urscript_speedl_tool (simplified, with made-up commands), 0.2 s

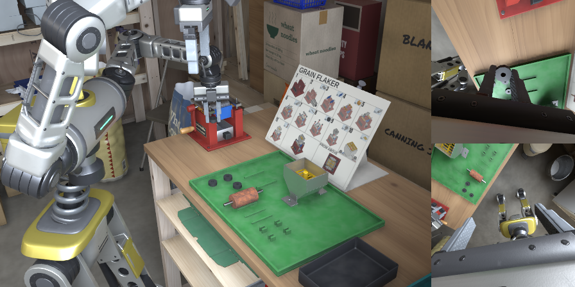R -50 311 968, 0 100 0, -18 0 -98, 110. L -39 643 1366, 1 100 -1, 100 -1 2, 26. Base. Camera 817, -2 48 88, 100 5 0

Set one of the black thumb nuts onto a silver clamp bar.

right: speedl(in_tool([0.000, 0.000, 0.000, 0.00, 0.00, 0.00]), a=5)
right: rq_move(0)
left: speedl(in_tool([0.255, -0.004, -0.077, 0.01, 0.00, -1.84]), a=5)
left: rq_move(254)
set_base([0.000, 0.000, 0.00])
